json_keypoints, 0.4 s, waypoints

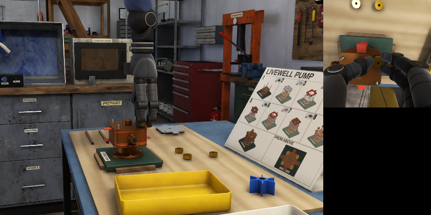R 583 -20 136, 0 0 -100, -18 -98 0, 12, tips 0 -18 176, 15 16 177, -15 17 177. Base. Camera 152 -927 331, 47 87 -16, 88 -47 1
{"arm": {"points": [582.8, -20.2, 255.6, 586.0, -4.3, 135.6, 580.2, -36.2, 135.6], "thumb": [0.0, -18.4, 176.1], "index": [15.2, 16.1, 177.1], "middle": [-15.2, 17.0, 176.8]}, "base": [0.0, 0.0, 0.000]}

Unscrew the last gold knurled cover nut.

{"arm": {"points": [580.7, -21.3, 255.8, 575.0, -12.8, 135.8, 586.4, -29.2, 135.8], "thumb": [0.0, -10.6, 173.7], "index": [15.2, 13.5, 176.2], "middle": [-15.2, 13.5, 175.5]}}
